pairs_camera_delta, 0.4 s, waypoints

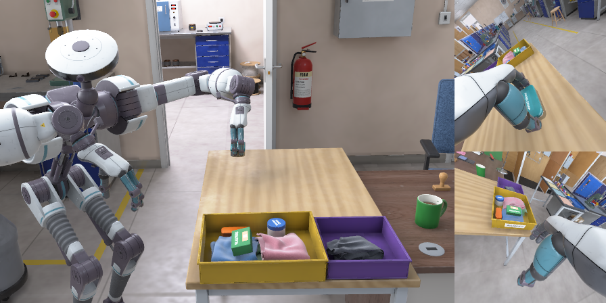R -299 130 1252, 9 89 44, 85 17 -50, 101, tips 21 -2 153, 30 118 155, 6 119 155. L 41 -19 1769, 3 95 32, 4 -32 95, 85, tips 21 -6 154, 30 -112 155, 6 -113 155. Base. Camera 757, -3 -93 -37

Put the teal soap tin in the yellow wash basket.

R: position x=+0 y=+0 z=+0 rotation rx=+0.1 ry=+0.0 rz=-0.1 grip=+1 thumb thumb_x=+0 thumb_y=-1 thumb_z=+0 index index_x=+0 index_y=+0 index_z=+0 middle middle_x=+0 middle_y=+0 middle_z=+0 | L: position x=+26 y=+40 z=-147 rotation rx=-0.4 ry=+0.1 rz=-0.1 grip=-15 thumb thumb_x=+0 thumb_y=-15 thumb_z=+0 index index_x=+0 index_y=+10 index_z=+1 middle middle_x=+0 middle_y=+6 middle_z=+0 | base forward=+0 left=+0 turn_left=+0.0
